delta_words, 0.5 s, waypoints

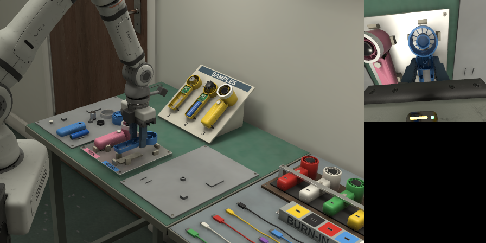R -112 887 1610, 0 100 0, 67 0 -75, 32. Base. Camera 942, 1 45 89, 100 -2 0

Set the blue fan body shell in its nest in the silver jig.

R right 1 down 10 near 1 tipaway 0 close 5 B500500500
